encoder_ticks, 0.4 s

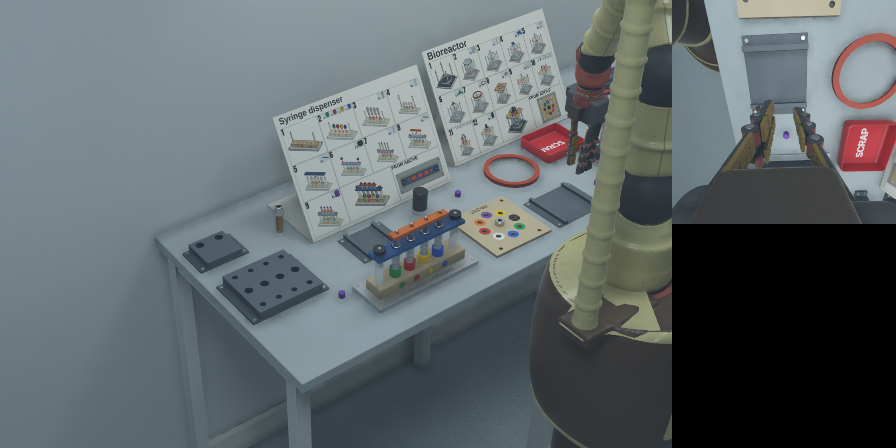R joints 34 7 40 99 1 35 -127, 436 -272 105, 0 1 -100, 100 3 0, 28. Torso joints 271. Base. Camera -959 1381 1460, 66 -45 -59, -57 -82 -1
2438,2124,2498,3173,2060,2449,603,28,271,0,0,2048

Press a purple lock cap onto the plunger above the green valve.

2512,2232,2495,3075,2048,2435,539,28,271,0,0,2048
